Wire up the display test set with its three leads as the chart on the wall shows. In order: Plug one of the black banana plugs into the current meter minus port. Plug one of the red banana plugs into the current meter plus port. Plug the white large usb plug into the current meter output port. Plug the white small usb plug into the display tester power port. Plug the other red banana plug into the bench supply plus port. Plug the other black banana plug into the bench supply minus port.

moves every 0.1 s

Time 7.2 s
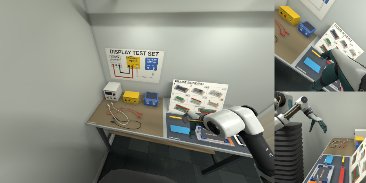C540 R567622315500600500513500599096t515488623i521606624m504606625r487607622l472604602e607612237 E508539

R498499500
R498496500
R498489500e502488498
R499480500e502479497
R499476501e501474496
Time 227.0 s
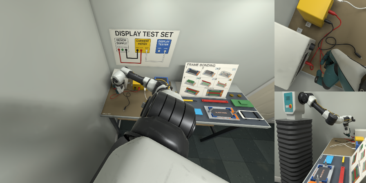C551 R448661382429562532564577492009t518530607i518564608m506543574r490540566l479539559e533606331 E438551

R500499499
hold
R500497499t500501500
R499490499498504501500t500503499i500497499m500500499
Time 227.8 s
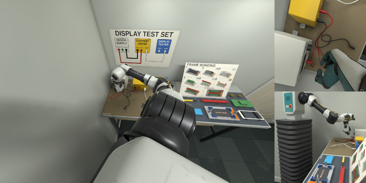C551 R448654382432560541555580474005t518533606i518562607m506543573r490540566l479539559e535603333 E438551

R498477497488531512500t500499500i500500501m500500501r500500501
R498478497487531512500r500500501
R497478497486531511500t500499501
R498479497486530510500
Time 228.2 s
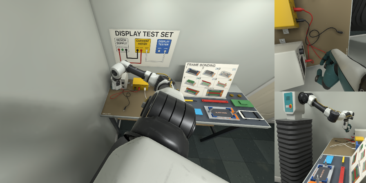C551 R448646382443559557526579445005t518532606i518562608m506543574r490540566l479539559e536599336 E438551

R498478498487529510500i500500499
R498478498489524508500
R498479499492517506500
R499485499495509503500
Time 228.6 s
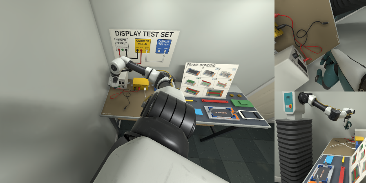C551 R448639382456563564498571429006t518532607i518562607m506543574r490540566l479539559e536595338 E438551

hold
hold
hold
B500500499
B501500489
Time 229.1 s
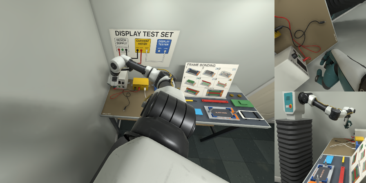C551 R448637382457564564495569428006t518532607i518562607m506543574r490540566l479539559e536594338 E438551

B502500474
B502500461
B502500462
B502500475
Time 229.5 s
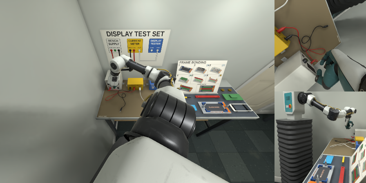C551 R448637382457564564495569428006t518532607i518562607m506543574r490540566l479539559e536594338 E438551

hold
hold
hold
hold
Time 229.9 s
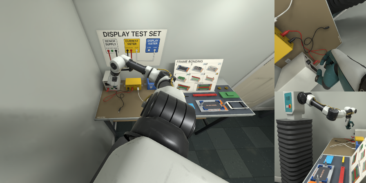C551 R448637382457564564495569428006t518532607i518562607m506543574r490540566l479539559e536594338 E438551

hold
R501499497
R503503489498503500500
R506507480496507501500
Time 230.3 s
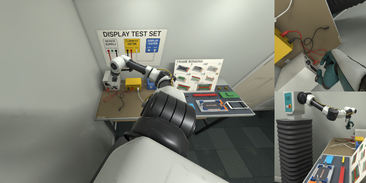C551 R448638381458564564494569428006t518532607i518562607m506543574r490540566l479539559e537594338 E438551

R507510474490516502500
R507512472485523503500
R506512474482528503500
R506512475481530503500
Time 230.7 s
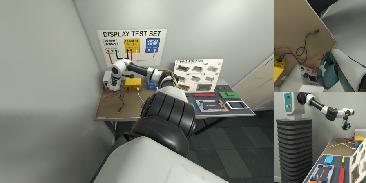C551 R452643372472573562473556422006t518532607i518562607m506543574r490540566l479539559e541594337 E438551

R505511478481530504500
R505511479480530504500
R505511480480530504500
R505511481480531503500
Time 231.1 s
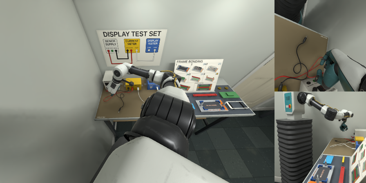C551 R455648363491587549441535427006t518532607i518562607m506543574r490540566l479539559e544594336 E438551

R505512482481531503500
R505512482481531504500
R505512483481530504500
R505512483480530504500
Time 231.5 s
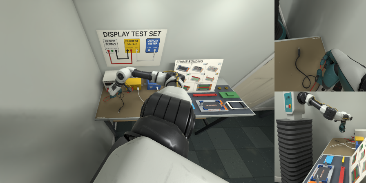C551 R457653356502596527415516450006t518532607i518562607m506543574r490540566l479539559e548592335 E438551

R506513484480530504500
R506514485481531503500
R506515485481531503500
R505515485481530503500
